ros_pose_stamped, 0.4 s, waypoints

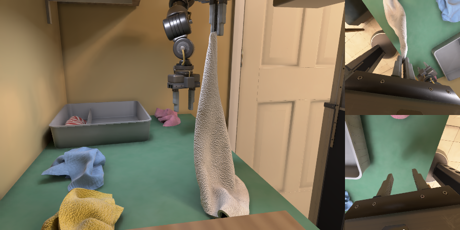R 430 -205 111, 0 0 -100, -93 -36 0, 51. L 397 36 358, 0 0 -100, 72 -69 0, 6. Base. Camera 617 674 301, -16 -96 -24, -99 16 0
right_pose: {position: {x: 0.4304, y: -0.2047, z: 0.1108}, orientation: {x: -0.825, y: 0.566, z: 0.000, w: 0.000}}
right_gripper: {position: 0.0513}
left_pose: {position: {x: 0.3973, y: 0.0355, z: 0.3579}, orientation: {x: -0.920, y: -0.392, z: -0.001, w: 0.001}}
left_gripper: {position: 0.0062}
base: {forward: 0.0000, left: 0.0000, turn_left: 0.000}

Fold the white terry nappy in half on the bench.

right_pose: {position: {x: 0.4301, y: -0.2048, z: 0.1117}, orientation: {x: -0.825, y: 0.566, z: 0.000, w: 0.001}}
left_pose: {position: {x: 0.3972, y: 0.0354, z: 0.3747}, orientation: {x: -0.920, y: -0.391, z: -0.001, w: 0.001}}
left_gripper: {position: 0.0046}
